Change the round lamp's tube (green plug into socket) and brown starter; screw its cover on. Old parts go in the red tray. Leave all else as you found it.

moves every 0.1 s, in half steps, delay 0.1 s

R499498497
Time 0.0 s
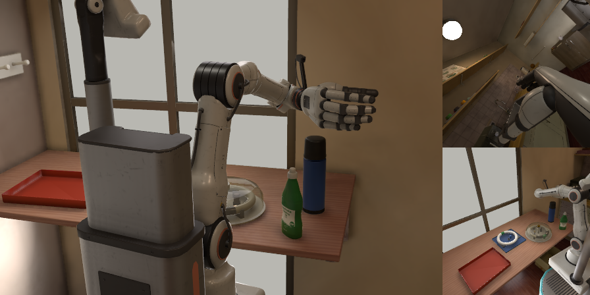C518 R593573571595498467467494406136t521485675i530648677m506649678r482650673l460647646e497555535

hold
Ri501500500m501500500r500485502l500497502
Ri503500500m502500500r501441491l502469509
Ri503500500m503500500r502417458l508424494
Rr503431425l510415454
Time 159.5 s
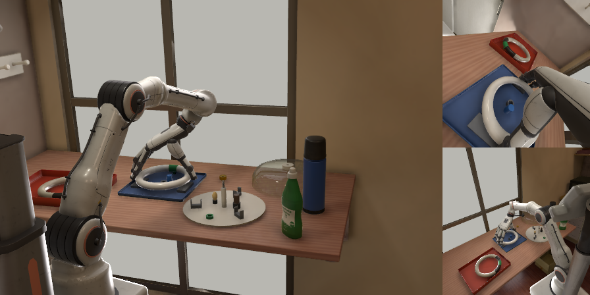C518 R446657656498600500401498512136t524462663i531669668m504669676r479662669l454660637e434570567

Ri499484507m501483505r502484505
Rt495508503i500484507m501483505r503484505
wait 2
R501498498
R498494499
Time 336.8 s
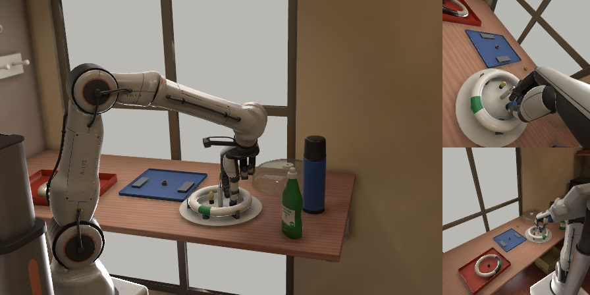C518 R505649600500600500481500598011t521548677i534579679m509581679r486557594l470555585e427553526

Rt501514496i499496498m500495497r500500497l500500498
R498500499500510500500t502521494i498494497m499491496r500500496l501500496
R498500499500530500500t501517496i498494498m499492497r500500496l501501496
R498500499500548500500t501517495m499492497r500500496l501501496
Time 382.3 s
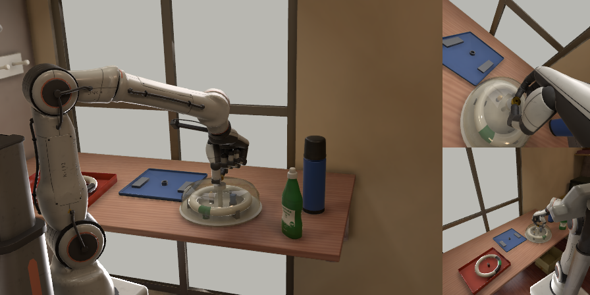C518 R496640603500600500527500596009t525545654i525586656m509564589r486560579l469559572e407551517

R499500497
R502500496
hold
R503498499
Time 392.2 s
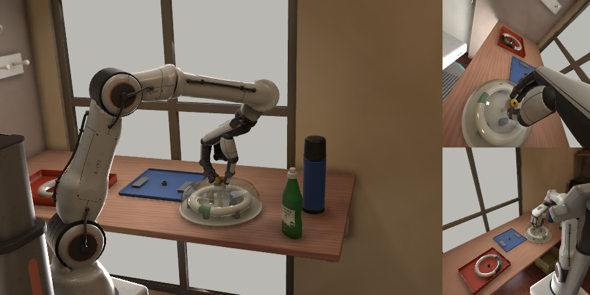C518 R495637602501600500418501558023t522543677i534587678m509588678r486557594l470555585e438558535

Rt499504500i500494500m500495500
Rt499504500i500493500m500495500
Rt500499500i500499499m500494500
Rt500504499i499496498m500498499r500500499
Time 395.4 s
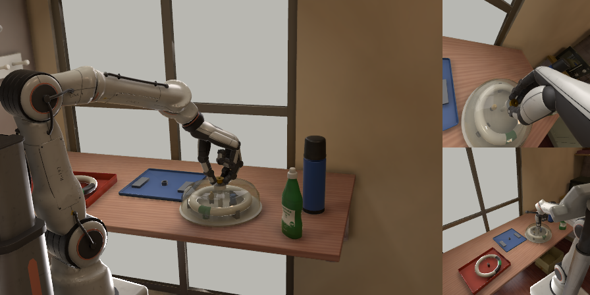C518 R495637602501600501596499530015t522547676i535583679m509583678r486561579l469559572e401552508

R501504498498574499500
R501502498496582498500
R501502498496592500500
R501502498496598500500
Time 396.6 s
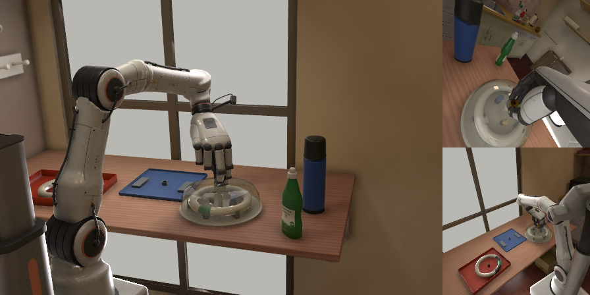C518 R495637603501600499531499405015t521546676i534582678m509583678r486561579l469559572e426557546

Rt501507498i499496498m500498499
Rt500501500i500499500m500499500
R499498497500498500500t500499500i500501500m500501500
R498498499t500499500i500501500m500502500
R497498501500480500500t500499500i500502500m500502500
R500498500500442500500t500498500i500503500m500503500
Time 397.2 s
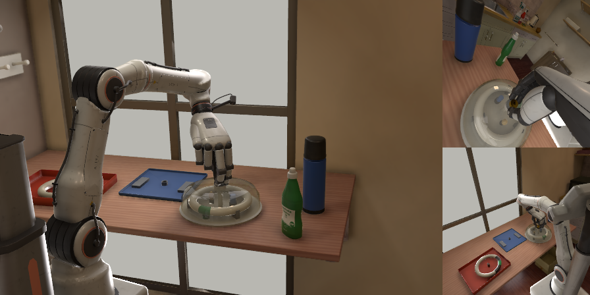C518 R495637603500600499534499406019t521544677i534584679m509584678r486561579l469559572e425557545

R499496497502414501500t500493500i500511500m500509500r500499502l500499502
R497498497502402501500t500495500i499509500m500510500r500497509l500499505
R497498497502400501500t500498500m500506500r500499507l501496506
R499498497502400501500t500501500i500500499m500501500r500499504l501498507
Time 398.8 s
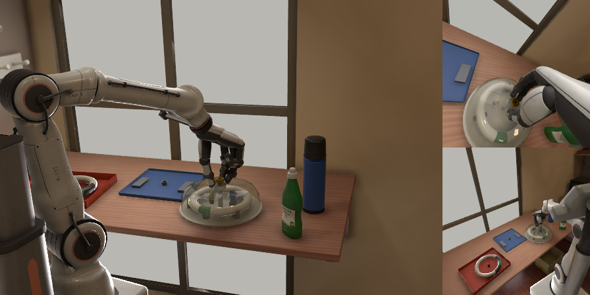C518 R494637602501600499564500577032t521540677i534593678m509594678r486557593l470555584e399552510

R501498498501452503500
R502498501501452503500
R502498501503450503500
R500498500503446503500
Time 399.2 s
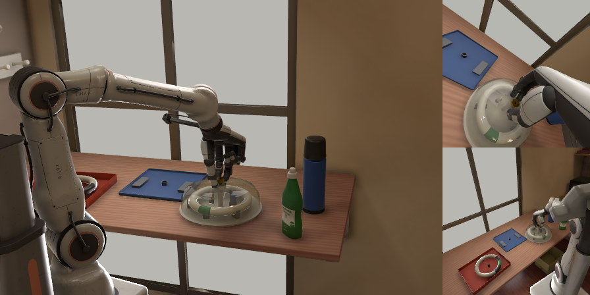C518 R494637602501600499532500595032t521540677i534593678m509593678r486557593l470555584e404551515

R500498500501438503500
R502500501501430503500
R503500499500424504500
R501498498498416504500
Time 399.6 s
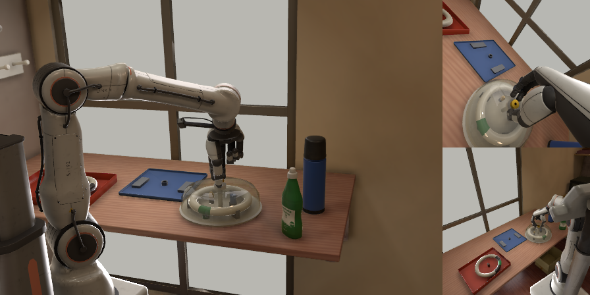C518 R495637602502600500484500599032t521540677i534593678m509593678r486557593l470555584e418552523

R501498498498410504500
R502500501498408504500
R502500501498420506500
R500500500498456506500
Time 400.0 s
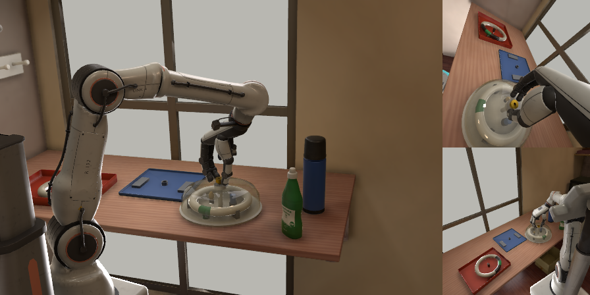C518 R495637602502600501426501567032t521540677i534593678m509593678r486557593l470555584e435556533

hold
hold
hold
Rt500505500i500497500m500495500
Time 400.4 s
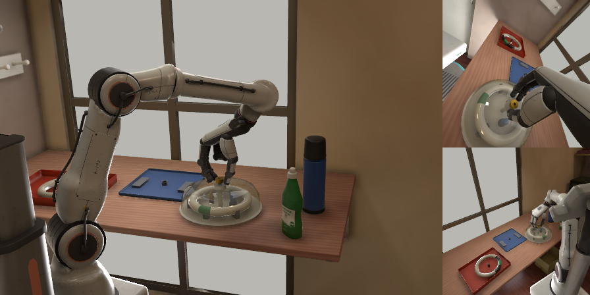C518 R495637602500600501419500558032t521540677i534593678m509593678r486557593l470555584e437557535

R498498499498502499500i500496500
Rt500505500m500495500
R498498499500502500500t500501500i499496500m500495500
Rt500500499i500496500m500495500
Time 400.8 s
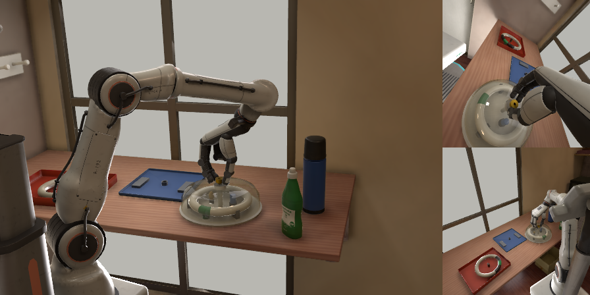C518 R495637602501600500419501559024t521544677i534589678m509588678r486557593l470555584e437557535

R499498497500508500500i500496501m500495500
R499500497500540500500i500496500m500495500
R499500497500576500500t500499500i500495500m500499500
R497498497501592498500i500494500
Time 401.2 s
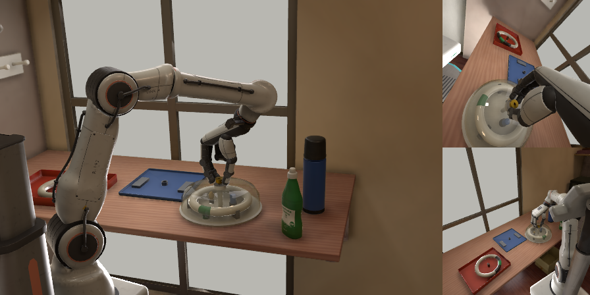C518 R495637603500600499433500574020t521543676i534584678m509583679r486557593l470555584e431555530

R497500497501592498500i500495500
R499500497502586496500t501503500i499499499m500497499
R500500496502580496500t501509498i499498498m500493497r500500497l500501498
R500502496500574496500t501515496i498495497m499490496r500500496l501500496
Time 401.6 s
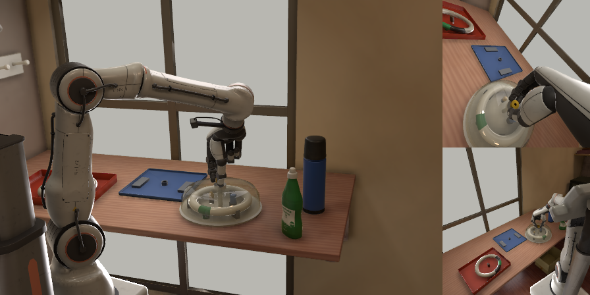C518 R494637603499600500493500600018t521543676i534580678m509585679r486557593l470555584e413551520

R500502496500566496500t501516495i498492497m499489495r500500496l501501496
R500500496500556496500t501514496r500500496l501501496
R498502495499552497500m499488496r500500496l501501496
R498502495499550497500t500513497r500501496
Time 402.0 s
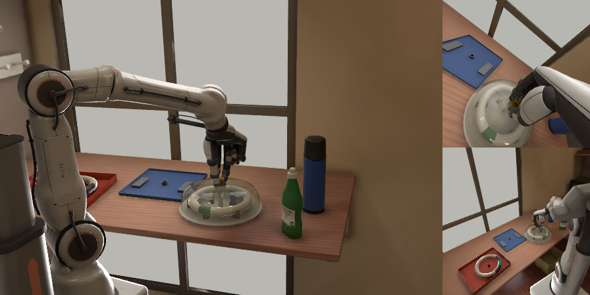C518 R495637603499600500539500592015t523546676i533580677m509584678r486557588l470557579e402552513

R498502495499548497500m500489496r500501496l500501497
R498502495498546499500r499501496l500501497
R499502493498546499500
R499504493498544499500t499512496r499501497l500501497
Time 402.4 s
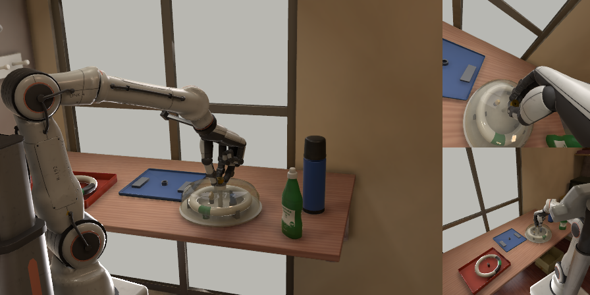C518 R495637603499600501569499573015t523547676i533581678m510585679r486558583l470558575e398552509

R498504495496546498500
R499502497496548498500
R499502497498548499500m499488495r500502499l500501499
R500502496498548499500
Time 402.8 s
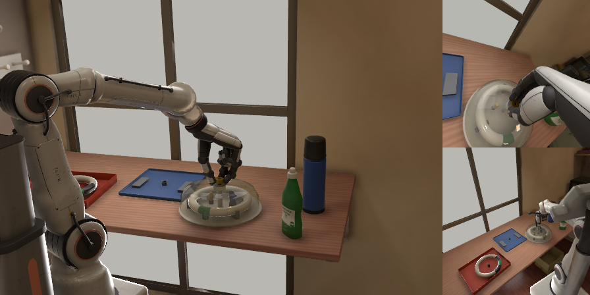C518 R494637603500600502589499545015t522546676i533580677m510584678r486559581l469559573e399552507

R500502496498554499500
R501500498497568501500
R501500498497580501500
R500500500496588498500
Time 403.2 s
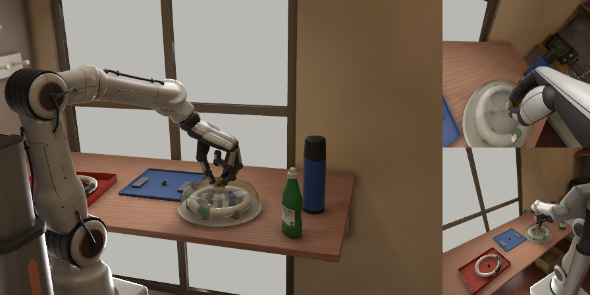C518 R494637603500600502600500501015t522545676i533579677m510584678r486560580l469560572e406551513

R500498500496596498500t499514496i499494498r499501499
R499498502497600501500
R499498502497602501500
R499498502497600501500
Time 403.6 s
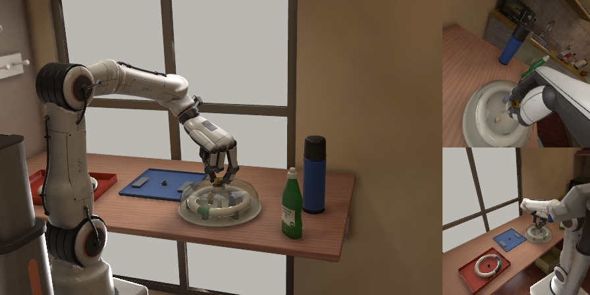C518 R495637602501600502576500435015t521546676i533579677m510584678r485561579l469560572e417553533

R498498504499594502500
R498498506499560502500
hold
hold
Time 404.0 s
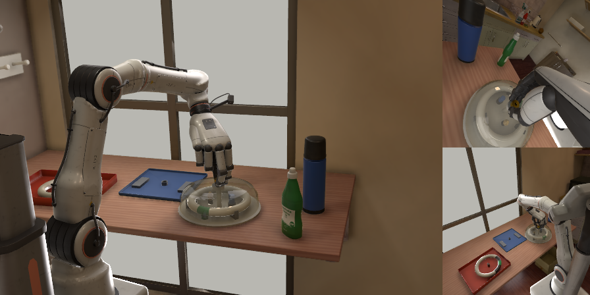C518 R495638603502600501531500405015t521546676i533579677m510585679r485561579l469560572e425557545

R498496499501500503500
hold
hold
Rt500510497i499496499m499490496
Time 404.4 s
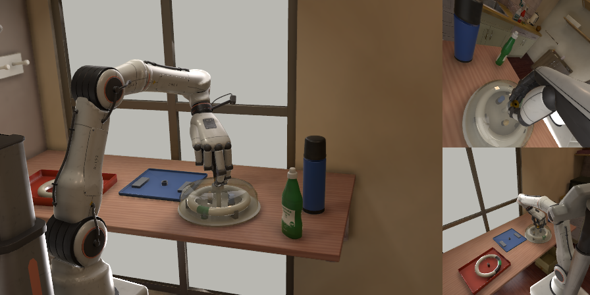C518 R494638603501600501531501405015t521546676i533579677m510585679r485561579l469560572e425557545

Rt500503499i500499500m500497499
R496496498500498500500t500499500i500501500m500501500
R494498498500492500500t500499500i500501500
R495498496500458500500t500499500i500502500m500502500
R497498497500422500500t499498500i500502500m500502500
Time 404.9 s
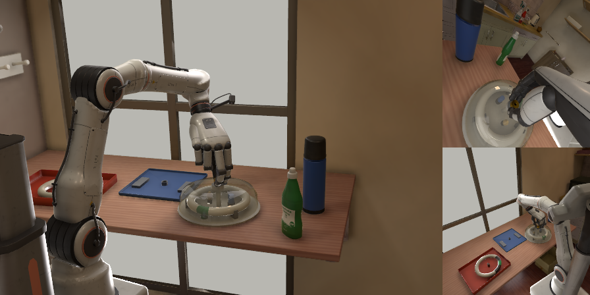C518 R494637603501600501537500407019t522544676i534581678m510586679r485561579l469560572e423556542

R497498497502404501500t499495500i500508500m500507500r500499502l500499502
R497500497502400501500t499494500i500510500m500507499l500500504
R497500497502400501500t500496500r500497508l501498505
R499500497503400499500t501500500m499501499r500498506l502497508
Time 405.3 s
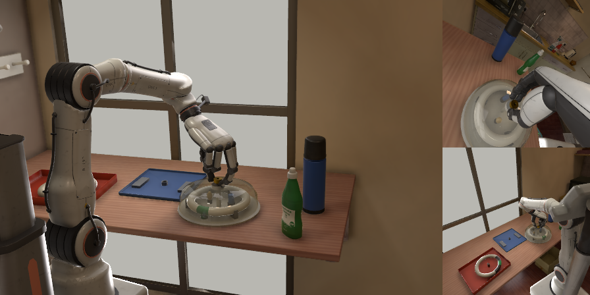C518 R494638603499600500588501453032t521538676i534590678m510593678r485560582l468559575e412551523

R499498497503406499500t501503500i500502500l501498505
R497498497503416499500r500500503l500500504
R499500497503426499500r500500503l500500502
R499500497504440500500l501500502
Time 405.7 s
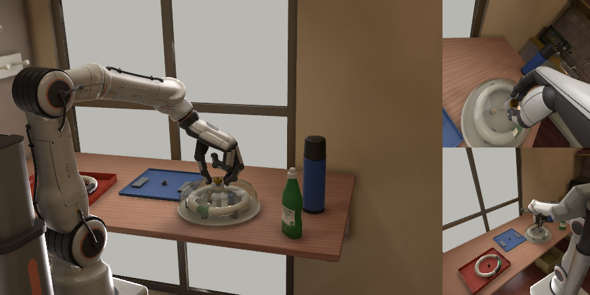C518 R493637602499600499598501519032t522540676i534593678m509593677r486558589l469557582e402552509

R499498497504450500500r500500503
R501498498503454499500r500500503l501499501
R501500498503454499500r500500503l501499501
R501498498504454502500l501499501
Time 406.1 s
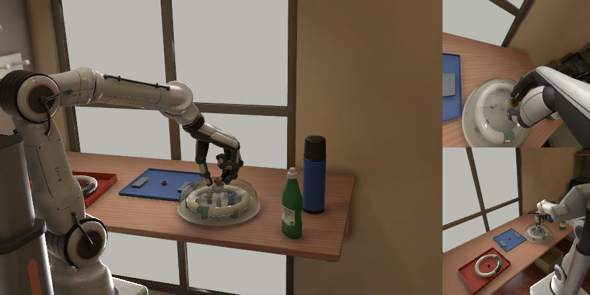C518 R493637602500600499584500555032t522540676i534593678m509593677r486558592l469556584e398553507

R501498498504456502500r500500501
R502500501502456501500
R500500500502456501500
R500498500502454501500
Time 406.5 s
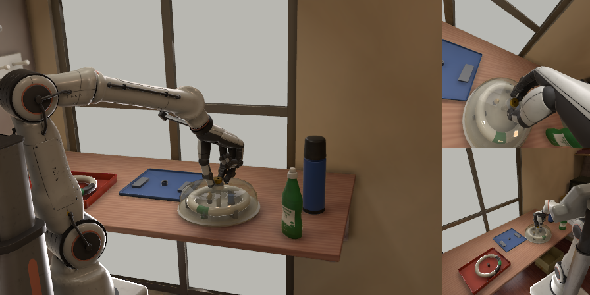C518 R494637602500600500561500579032t522540676i534593678m509593677r486557593l470555584e399552510

R500498500502450501500
R502498501504448502500
R503500499503448503500
R503500499501442503500
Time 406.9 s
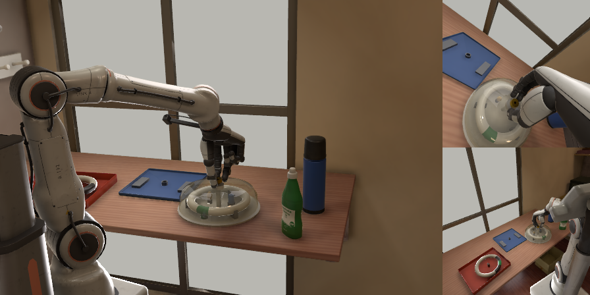C518 R494637602501600500527499596032t522540676i534593678m509593677r486557593l470555584e405551516

R500500500501432503500
R500500500501424503500
R503500499499416502500
R503500499499410502500
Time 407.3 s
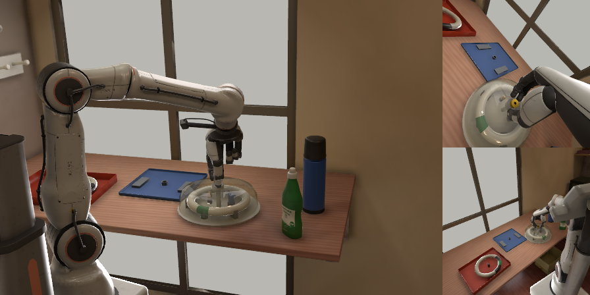C518 R494637602502600501475500597032t522540676i534593678m509593677r486557593l470555584e420552524

R502500501498408504500
R502500501498412504500
R502500501498442504500
R500500500496478505500
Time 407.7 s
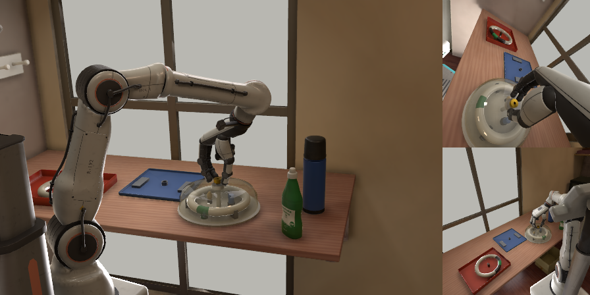C518 R494637602502600501422501562032t522540676i534593678m509593677r486557593l470555584e435556534

R498500499497496503500
hold
Ri500499500m500499500
Rt500503500i500496500m500496500
hold
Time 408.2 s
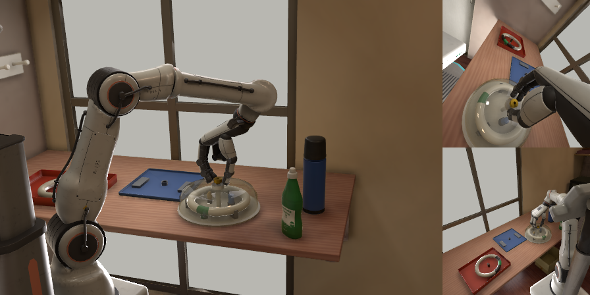C518 R494637602501600500419501559031t522540676i534593678m509593677r486557593l470555584e436557535

R499498497500502500500t500503500i500496500m500496500
Rt500503500i500496500m500496500
R499498497500502500500i500496500m500496500
R500500500500506500500t499503500i500496500m500496500
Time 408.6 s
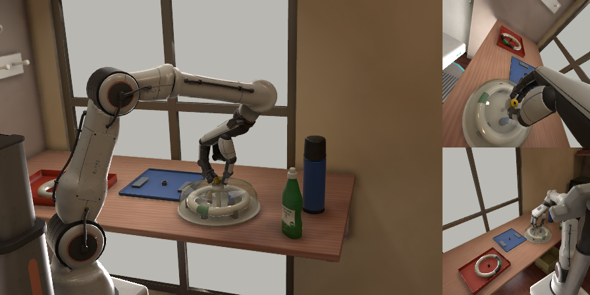C518 R494637602501600500420501559021t522544676i534587678m509587678r486557593l470555584e436557534

R498500499500536500500t499503500i500495500m500501500
R499500497500572500500t500499500i500499500m501500500
R497498497501592498500t501505499i499498499m500498499r500500499l500500499
R499500497502592496500t502511497i499495498m500494498r500500496l501500496
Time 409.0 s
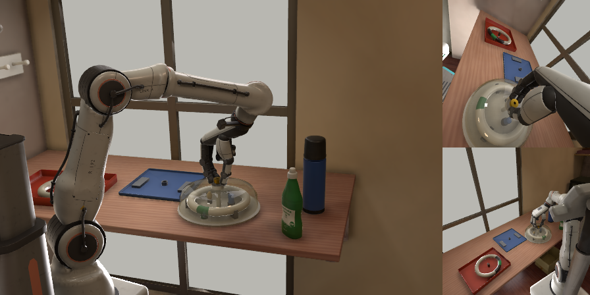C518 R494637602499600499446501584019t521545676i534585678m509587678r486557593l470555584e426553527

R499500497502588496500t502516495i499493497m499492497
R499500497502580496500r500500496l501501496
R498500499502574496500i498492498m500492498r500500496l501501496
R498500499502564496500t501514496m500492497r500501496
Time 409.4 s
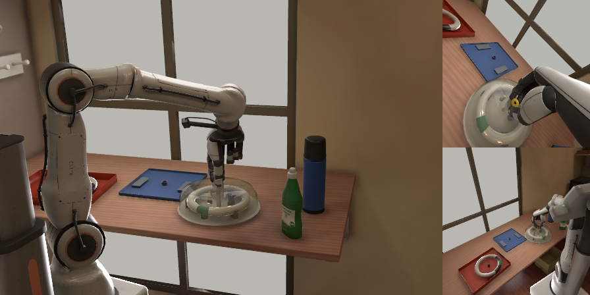C518 R494637602499600499506501600015t522548675i534584677m508585677r486557589l470556580e409551518

R499500497500558496500r500501496l500501497
R499500497499554497500r500501496l500501497
R499502497499550497500
R501502498499548497500r500501496l500501497
